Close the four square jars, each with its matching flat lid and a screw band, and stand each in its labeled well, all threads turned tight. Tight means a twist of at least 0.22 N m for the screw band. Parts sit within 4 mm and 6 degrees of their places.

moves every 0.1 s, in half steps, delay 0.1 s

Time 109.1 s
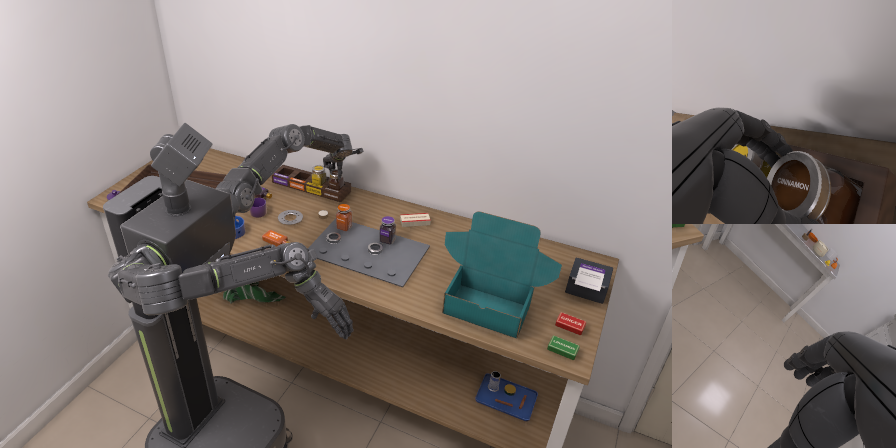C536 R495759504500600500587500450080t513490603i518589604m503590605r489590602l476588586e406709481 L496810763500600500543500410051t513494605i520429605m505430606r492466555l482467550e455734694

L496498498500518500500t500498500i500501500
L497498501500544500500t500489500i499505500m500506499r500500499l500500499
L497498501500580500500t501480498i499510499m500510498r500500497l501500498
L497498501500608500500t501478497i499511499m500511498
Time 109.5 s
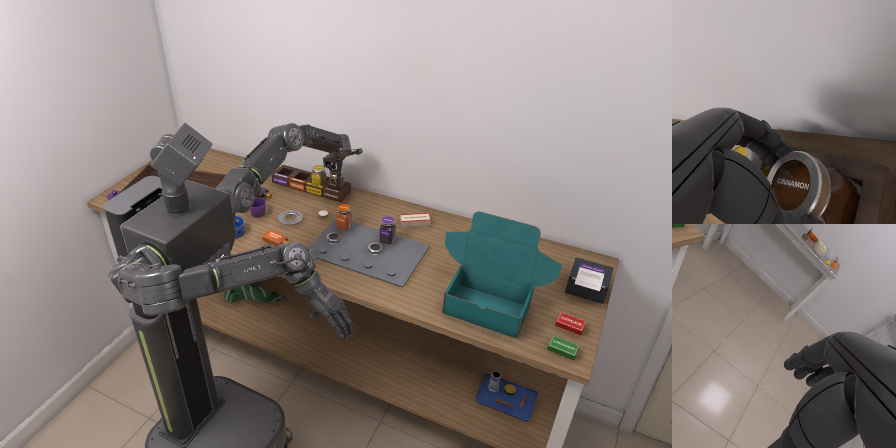C536 R495759504500600500587500450080t513490603i518589604m503590605r489590602l476588586e406709481 L496810763500600500534500406048t513492605i520431606m505431605r492466555l482467549e455733694

L496498498500628500500t501478496i499511498m500511497r500500497l501499498
L496496498498634499500t501480497i499510499m500510498l500500498
L496496498501628498500t501484498i499508499m500508498r500500498l500500498
L496496500501620498500t500488499i499506500m500507499r500500498l500500498
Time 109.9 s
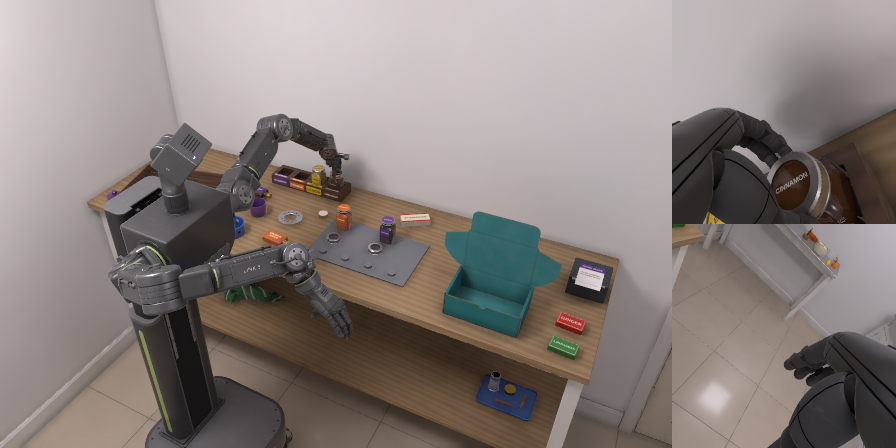C536 R495759504500600500587500450080t513490603i518589604m503590605r489590602l476588586e406709481 L497810763499600499469499405047t513491605i520431605m505432605r492466551l482467546e446726696

L496498500503614499500t500493499i500504500m500504499r500500498
L496500498501616498500t499495500i500503500m501503500l500499498
L497502497501618498500r499499499l500499499
L498504495499612497500t497493499m500504499
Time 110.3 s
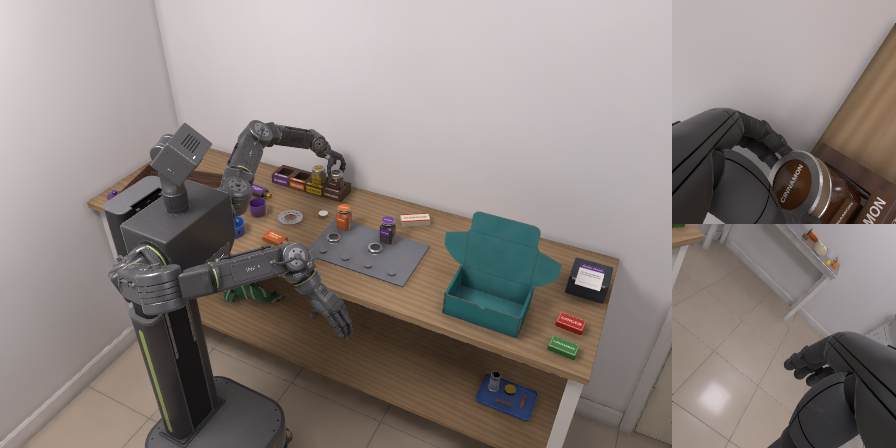C536 R494759504500600500587500450080t513490603i518589604m503590605r489590602l476588586e406709481 L496810764499600500420499440048t514492605i520431605m505432606r492467549l482466544e428737703

L501502492499596497500t499494500m500502500r500499500
Lt500499500i500502500m500499500r501500500
L502498490501526498500t502503500i501501500m500498500r501501500
L499496493500492500500t501503500i500499500m500498500
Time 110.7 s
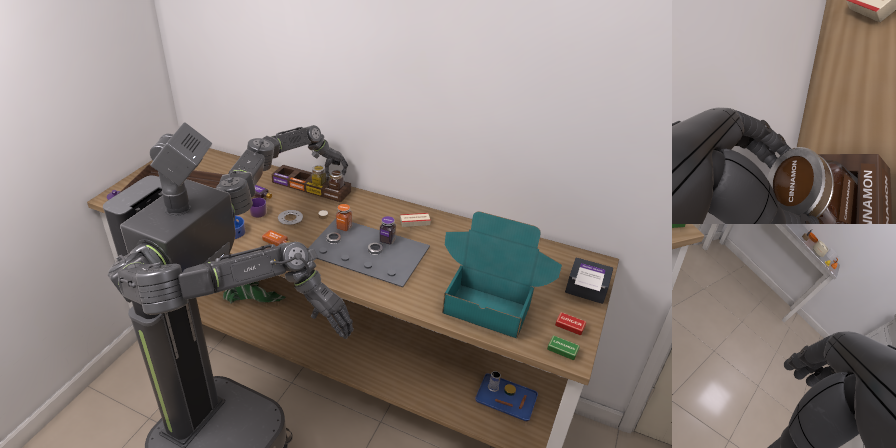C536 R495759504500600500587500450080t513490603i518589604m503590605r489590602l476588586e406709481 L497811764500600500402500482049t513492605i520429605m505432606r492466549l482466544e430754703

L495496496500466500500t501503500i500498500m500498500
L496496500500440500500t501503500i500497500m500497500e462444508
L496496500501422498500i500497500m500497500
L496496498501416498500
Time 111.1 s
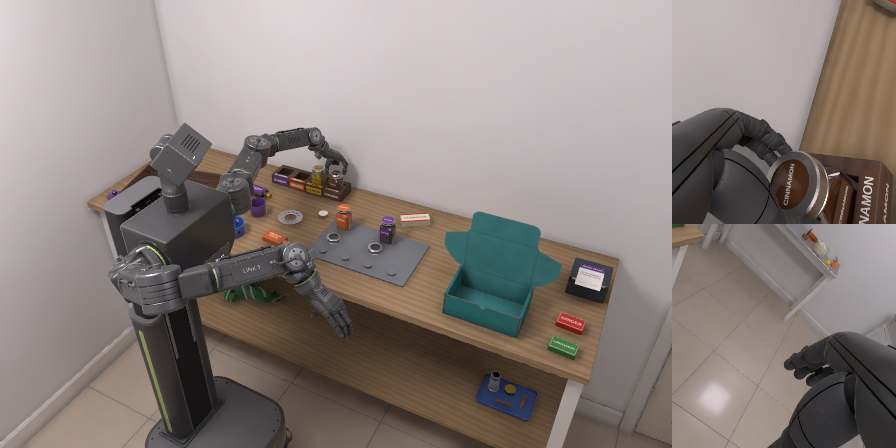C536 R494759504500600500587500450080t513490603i518589604m503590605r489590602l476588586e406709481 L497810764499600500407499464055t514495605i520427605m505428606r493467549l482466544e427751703

L497498497501422498500t498497500i500504500m501504500r499500507l500502506
L498500495501440498500t498495500
L497502497501460498500i500505500m500505500
Lt500496500i500505500m500500499r500499501
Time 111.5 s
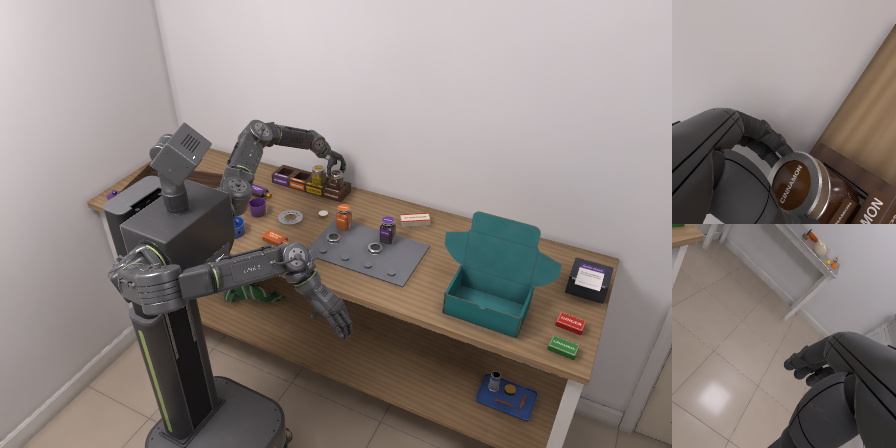C536 R495759504500600500587500450080t513490603i518589604m503590605r489590602l476588586e406709481 L497810763499600500427500431051t513493605i520430605m506430606r492467555l482468549e428736703

L496500498i500502500m500503499
Lt501487499i499505500m500507499r500499498l500499499
Lt502479497i499509499m500511498r500500497l501500498
Lt502477497i499511499m499512498l501500498
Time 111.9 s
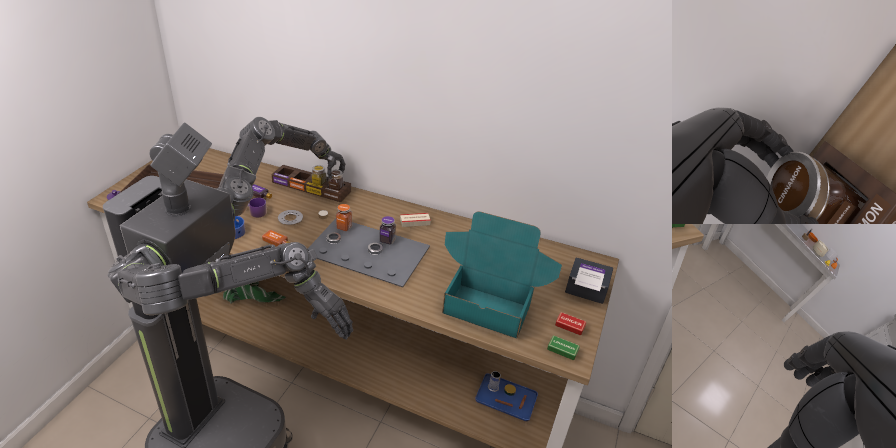C536 R495759504500600500587500450080t513490603i518589604m503590605r489590602l476588586e406709481 L496810763500600500432500427048t512491605i520431605m506431605r492466554l482467549e430733702

Lt502477496i499513498m499513497r500500498l501500498
L498498499500502500500t502477496m500513497r500500498l501500498
L498498499500510500500r500500498l500500498
L498498499500522500500r500500498l500500498
L498498499500534500500
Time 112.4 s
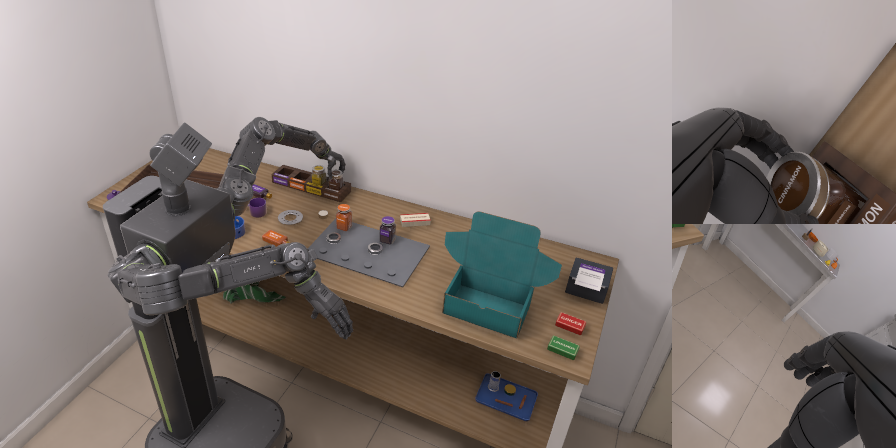C536 R495759504500600500587500450080t513490603i518589604m503590605r489590602l476588586e406709481 L496810763500600500431500428046t513491605i521432605m505432605r492466551l483467546e430734702

L496498498498542499500t501476496r500500498l500499498
L496498498498548499500
L496498498498550499500
L497498497501550498500t497476496r500499499l500499499
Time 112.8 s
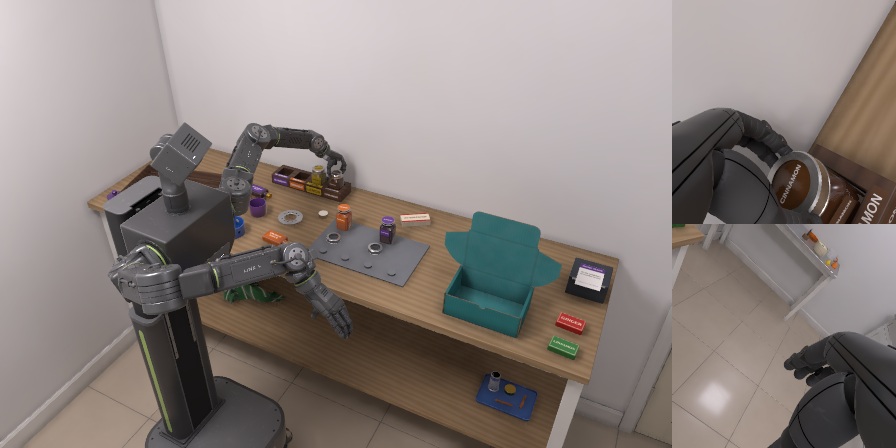C536 R495759504500600500587500450080t513490603i518589604m503590605r489590602l476588586e406709481 L497810764500600500418500442046t516491605i520431605m505432605r492466549l482467544e426741703

L498498495501544498500
Lt493477496m501511498
L498498495500518500500
Lt490477495r499499499l500499499
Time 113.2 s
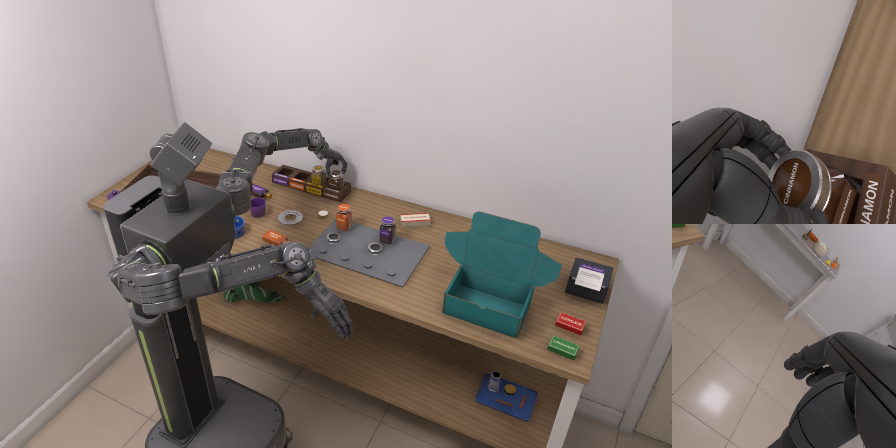C536 R495759504500600500587500450080t513490603i518589604m503590605r489590602l476588586e406709481 L497810764500600500408500462046t519490605i519431605m504433605r492465548l482466543e425749703

hold
Lt490477495
hold
L498498495500502500500t495484498i500510500m501508499
L498498495500498500500t499495500i500503500m500502500
L498498495500494500500t501501500i500499500m500499500
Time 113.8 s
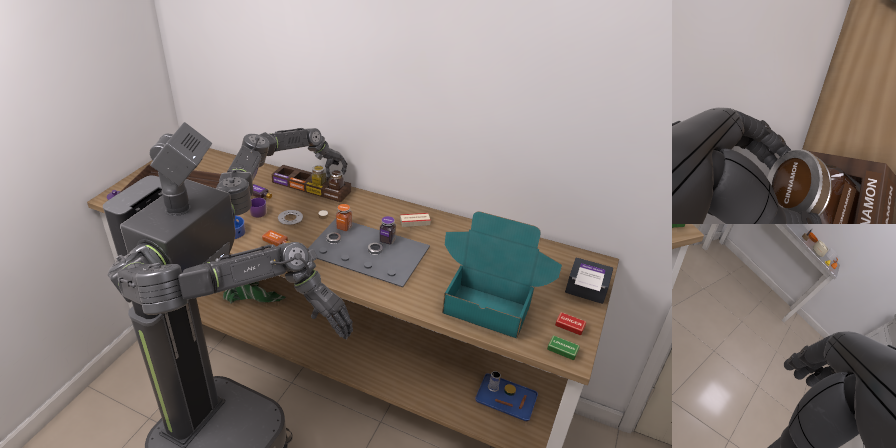C536 R495759504500600500587500450080t513490603i518589604m503590605r489590602l476588586e406709481 L497810764500600500407500464046t515490605i519430605m504432605r491465547l482465543e426750703

L498496495500490500500t501501500i500499500m500499500
L497492497500488500500t501502500i500498500m500498500
L499482493500488500500t501502500i500498500m500498500
L500474489500480500500t500505500i500495500m501495500r500500501l500500501
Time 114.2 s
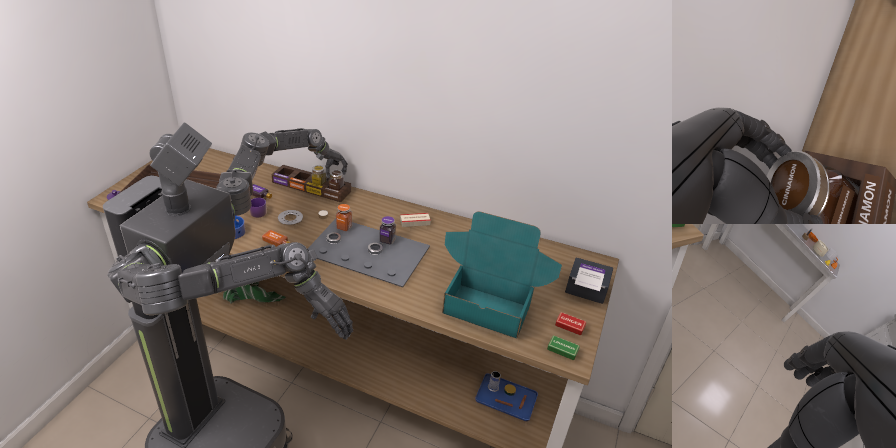C536 R495759504500600500587500450080t513490603i518589604m503590605r489590602l476588586e406709481 L497810763500600500408500461051t516493605i519428605m504430605r491465547l482465543e425748703

L505466478502462501500t498504500i500497500r500500503l500501503e496416494
L510464467502440501500m501496500r500501503l501503503
L512468457500424500500t498504500i501497500m501495500r500501505l500501503e551358472
L517476451499414497500t498503500l501502503e581362456
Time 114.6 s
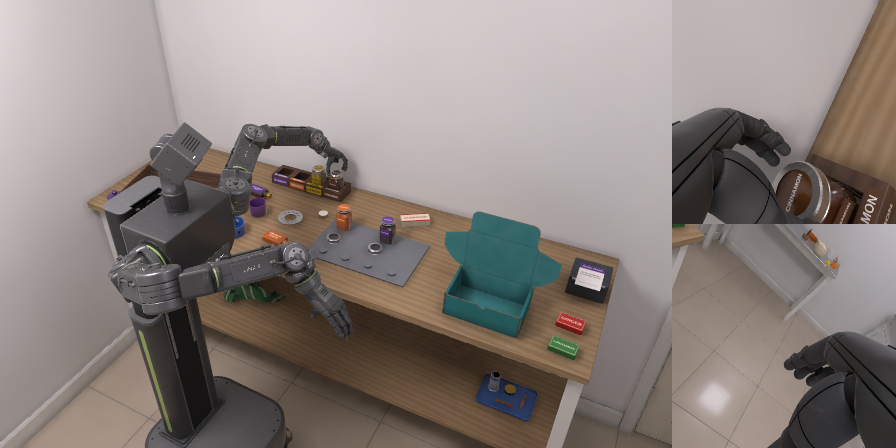C536 R495759504500600500587500450080t513490603i518589604m503590605r489590602l476588586e406709481 L497806761499600501416500445059t515497605i519425605m505425605r491465550l482466545e424738703

L517486449499410497500r500500504e603384446
L517492449499406497500i500499500r500501502l501501502
L515494450501404498500r500500502
L513494453501402498500
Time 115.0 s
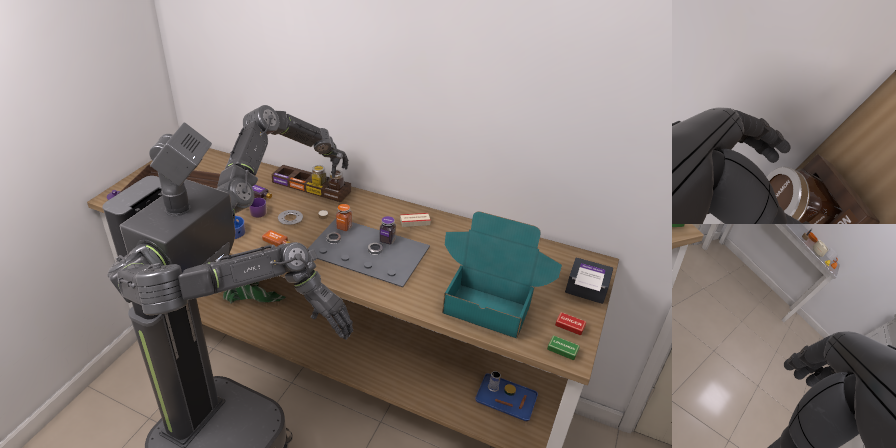C536 R495759504500600500587500450080t513490603i518589604m503590605r489590602l476588586e406709481 L500803754499600500449500414066t513500605i520422605m505421606r491466554l482468548e438718696

L513492453503402499500r500500501l500499501
L514492452501402498500
L516494446501404498500
L516496442500406500500e556532487
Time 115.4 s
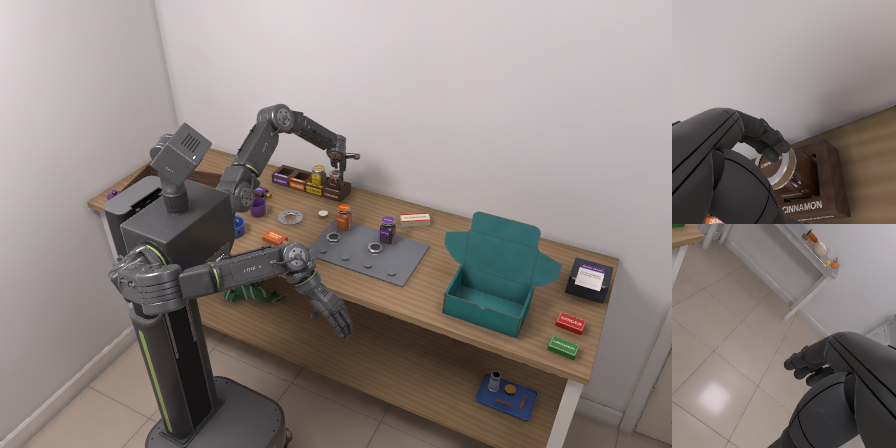C536 R495759504500600500587500450080t513490603i518589604m503590605r489590602l476588586e406709481 L503802746500600500499500400066t513500605i520422605m505421605r492466555l482467550e449715690

L515498443500418500500e551532487
L513498449500434500500
L508498464500458500500
hold
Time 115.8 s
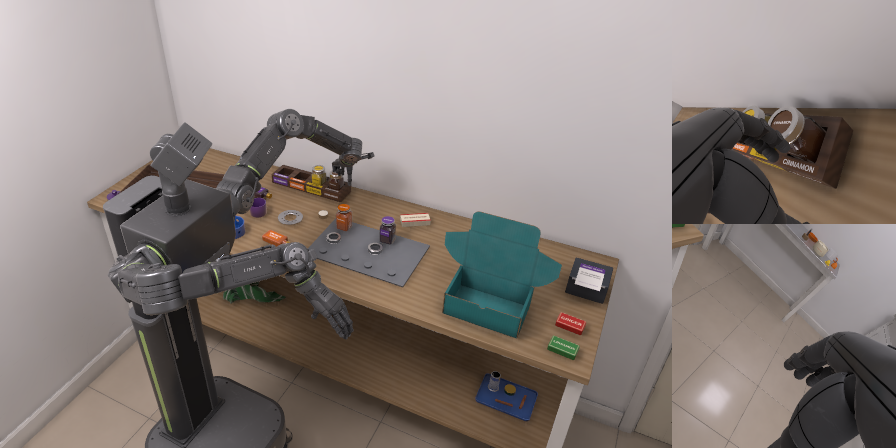C536 R495759504500600500587500450080t513490603i518589604m503590605r489590602l476588586e406709481 L506802738500600500544500410066t513500605i520422605m505421605r492466556l482467550e456719688

hold
hold
hold
hold
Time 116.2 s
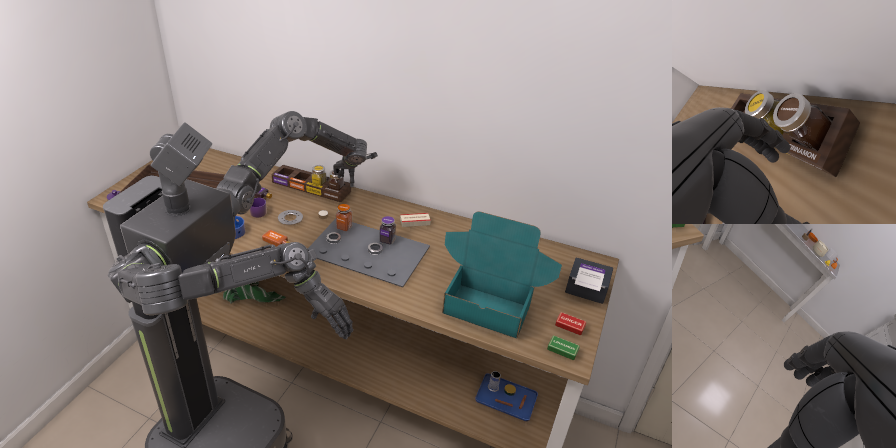C536 R495759504500600500587500450080t513490603i518589604m503590605r489590602l476588586e406709481 L507802736500600500552500415066t513500605i520422605m505421605r492466556l482467550e458720688

B502497498
B508488492
B517476483
B525464474
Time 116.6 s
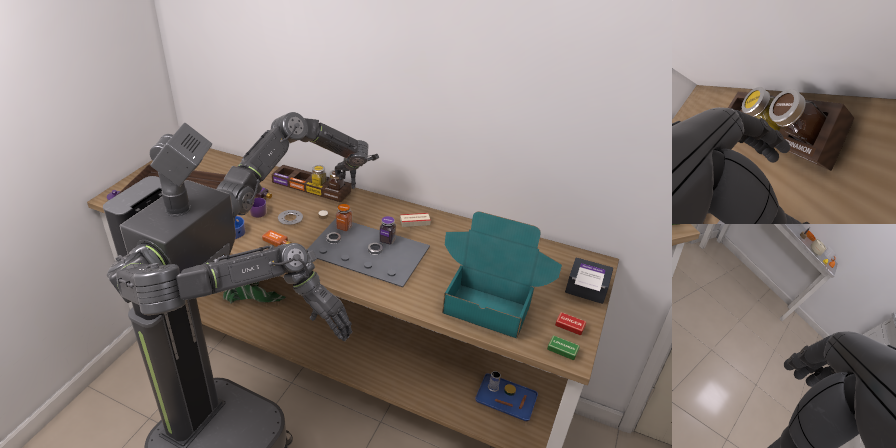C536 R494758501500600499586500449080t513490603i518589604m503590605r489590602l476588586e405709479 L509802732500600500551500414066t513500605i520422605m505421605r492466556l482467550e459720685

B531455468
B534450466
B534450466
B530455469
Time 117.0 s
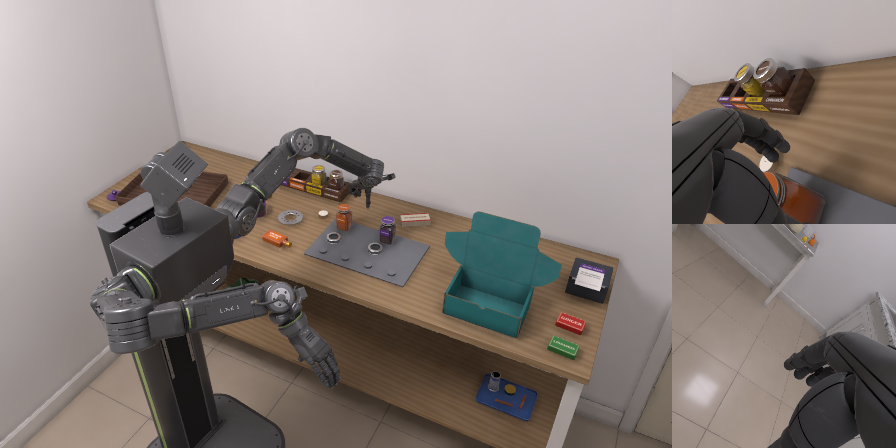C536 R486760465500600500581501441080t513490603i518589604m503590605r489590602l476588586e397709455 L523801694500600501543501410066t513500605i520422605m505421605r492466556l482467550e468720657

B525464474
B517475482
B509488491
hold
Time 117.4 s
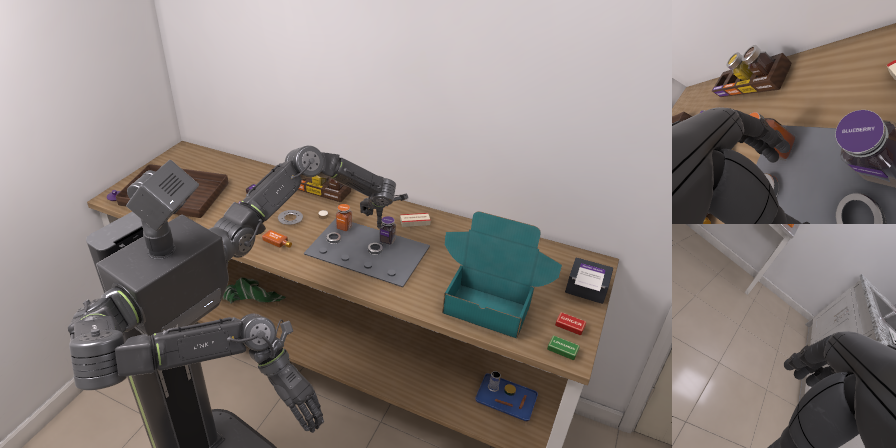C536 R479759442500600500577500436080t513490603i518589604m503590605r489590602l476588586e388708436 L530801668500600501537501407066t513500605i520422605m505421605r492466556l482467550e474720631

hold
hold
hold
hold
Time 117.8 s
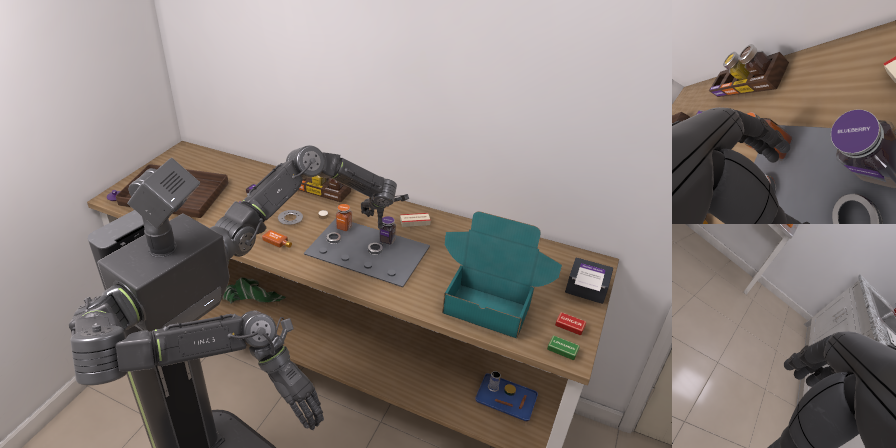C536 R479759444500600500577500436080t513490603i518589604m503590605r489590602l476588586e388709435 L531802670500600500537500407066t513500605i520422605m505421605r492466556l482467550e474720630

hold
hold
hold
L497500503
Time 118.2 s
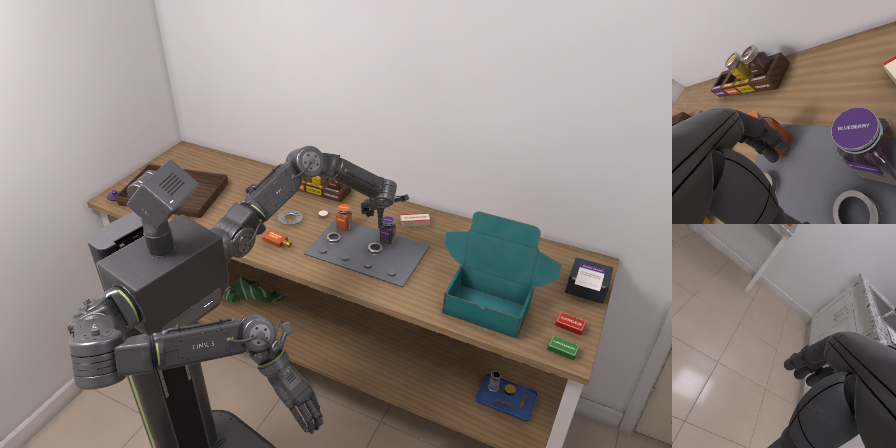C536 R479759442500600500577500436080t513490603i518589604m503590605r489590602l476588586e388709435 L531801668500600500536500407066t513500605i520422605m505421605r492466556l482467550e474720630

hold
hold
L497518497
L497544497
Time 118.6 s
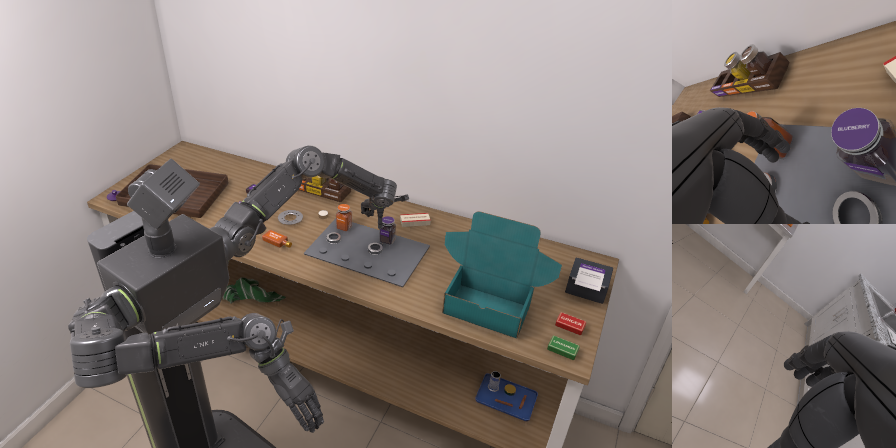C536 R479759443500600500577500436080t513490603i518589604m503590605r489590602l476588586e388709435 L531802669500600500536500407066t513500605i520422605m505421605r492466556l482467550e474720630

L499582497
L499606497
L500610496
L498594495
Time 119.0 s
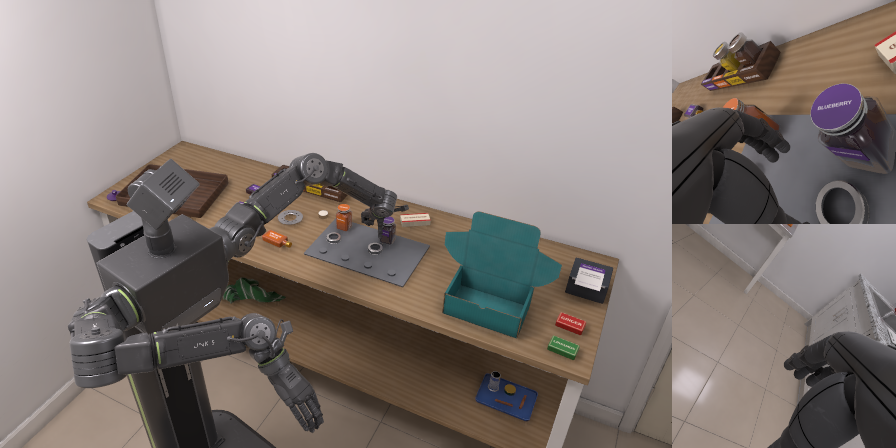C536 R479759443500600500577500436080t513490603i518589604m503590605r489590602l476588586e388709435 L531814668500600500536500407066t513500605i520422605m505421605r492466556l482467550e477727631

L497562497
hold
L496512498
hold
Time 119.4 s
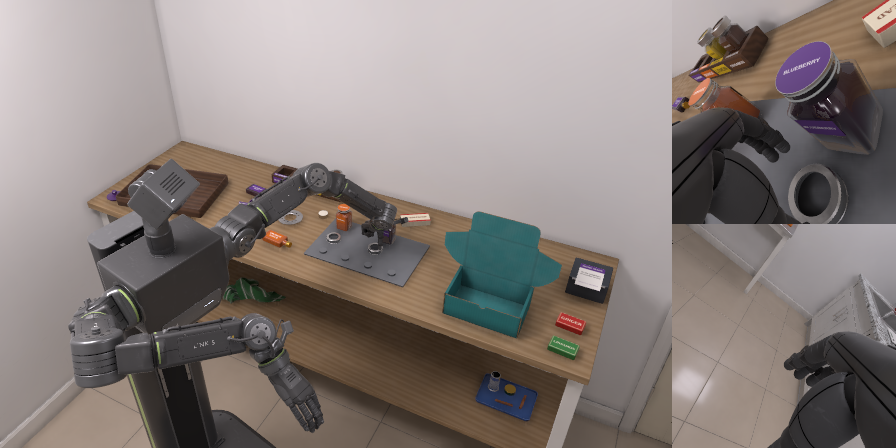C536 R479759443500600500577500436080t513490603i518589604m503590605r489590602l476588586e388709435 L531824668500600500537500407066t513500605i520422605m505421605r492466556l482467550e478736632

hold
hold
L499512502
L501528503
L501536503
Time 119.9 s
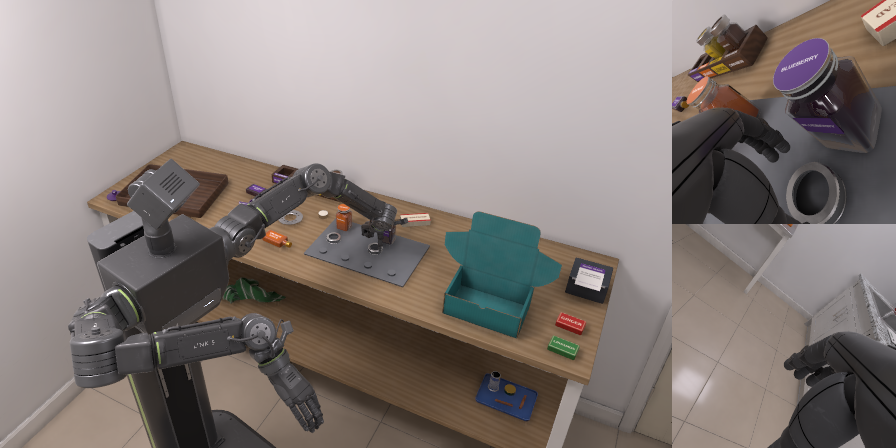C536 R479759443500600500577500436080t513490603i518589604m503590605r489590602l476588586e388709435 L531825668500600500536500407066t513500605i520422605m505421605r492466556l482467550e478737632

L499536502
L497526501
L496516498t500499500i500502500m500502500
L496508498t500497500i500505500m500505500
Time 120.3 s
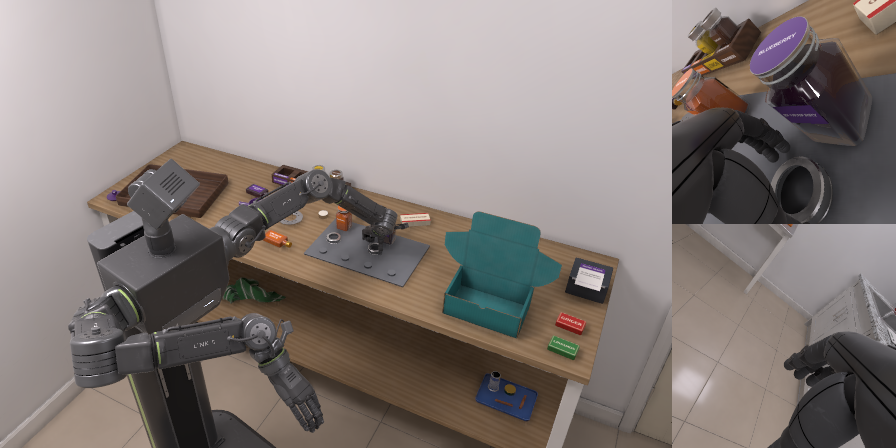C536 R479759443500600500577500436080t513490603i518589604m503590605r489590602l476588586e388709435 L532830668500600500537500407066t513500605i520422605m505421605r492466556l482467550e479743632

L496504498t500497500
Lt500497500i500505500m500505500
Lt500497500i500505500m500505500
Lt500497500i500505500m500505500
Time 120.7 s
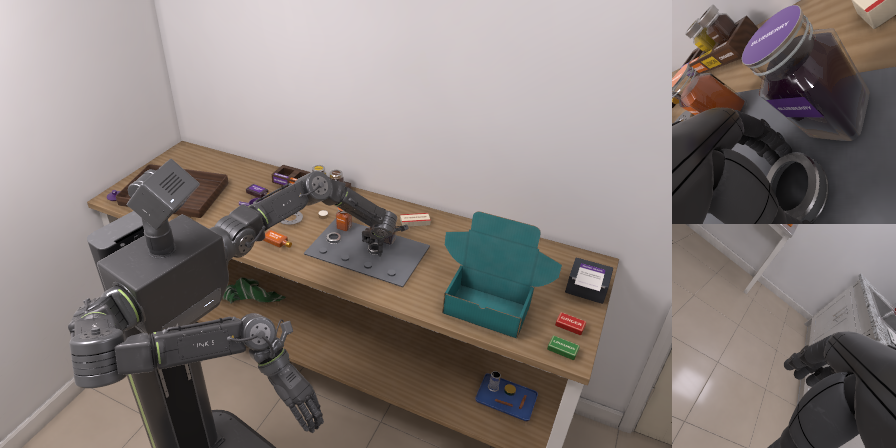C536 R479759443500600500577500436080t513490603i518589604m503590605r489590602l476588586e388709435 L532832668500600500536500407058t513497605i520427605m505426606r492466556l482467550e479744632

Lt500497500i500505500m500505500
Lt500497500i500505500m500505500
Lt500501500i500505500m500505500
Lt500498500i500501500m500501500
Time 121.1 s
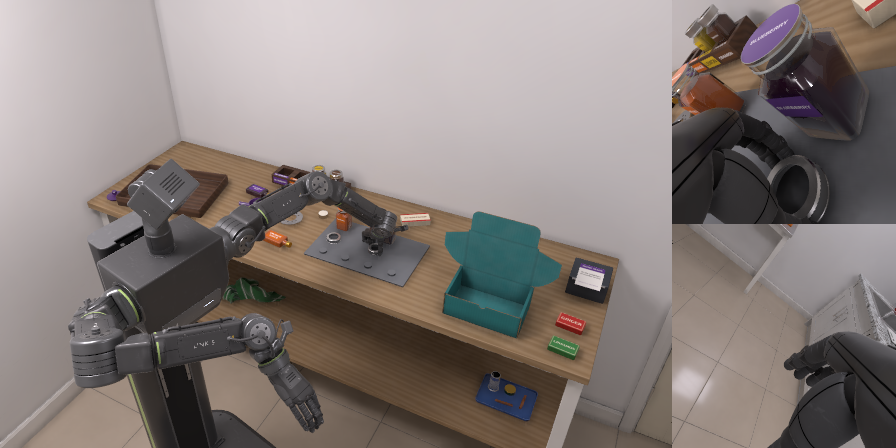C536 R479759443500600500577500436080t513490603i518589604m503590605r489590602l476588586e388709435 L532832668500600500536500407050t513495605i520433606m505433606r492466556l482467550e479744632

Lt500490500i500502500m500502499r500500498l500500499
L497494501t501483499i499504499m500504498l500500498
L497474501t501484499i499506499m500506498r500500497l501500498
L497448501t501484499i499509499m500509499l501499498
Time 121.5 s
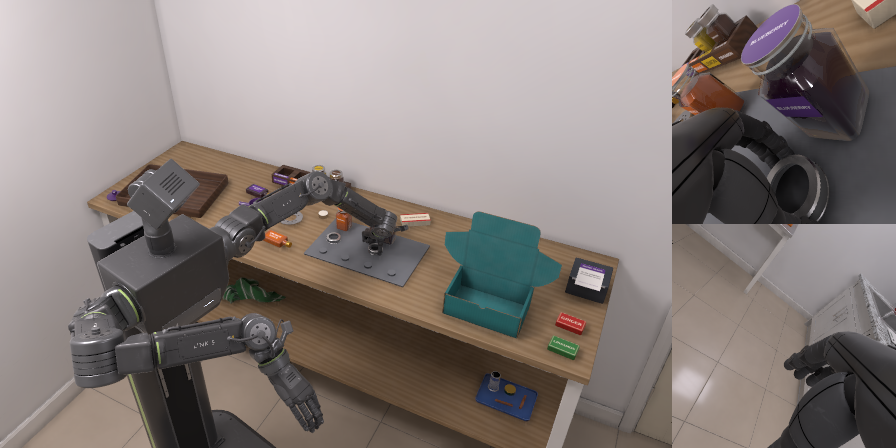C536 R479759443500600500577500436080t513490603i518589604m503590605r489590602l476588586e388709435 L532831668500600500536500407048t513493605i520433605m505432605r492466554l482467548e479744632

L498410499m500509498r500500498l501499498
L498380499r500500498l500500498
L502356505500504500500m500508498r500500498l500500498
L510350517498512499500
